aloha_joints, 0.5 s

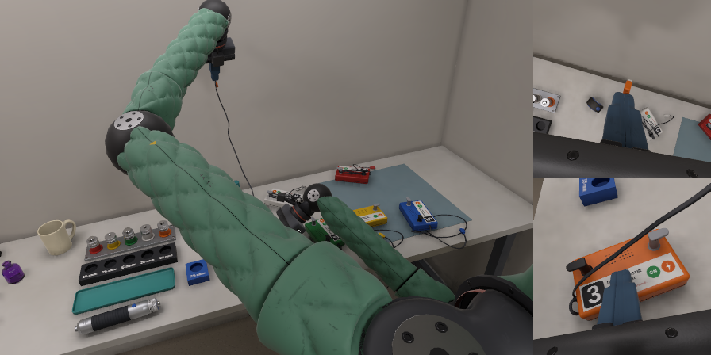R joints 28 -9 -23 81 50 -83 122, 797 231 43, 1 80 -60, 100 -1 0, 0. L joints 99 30 -82 61 73 -82 -146, 1090 286 500, 46 7 -88, 8 -100 -3, 0. Torso joints 737. Camera -66 406 845, 82 -18 -54, -26 -96 -8
[1.729, 0.531, -1.432, 1.061, 1.274, -1.438, -2.550, 0.00, 0.496, -0.159, -0.399, 1.418, 0.868, -1.448, 2.122, 0.00, 0.737]

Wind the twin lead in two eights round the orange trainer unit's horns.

[1.622, 0.531, -1.479, 1.065, 1.229, -1.313, -2.515, 0.00, 0.494, -0.157, -0.405, 1.410, 0.856, -1.448, 2.125, 0.00, 0.737]
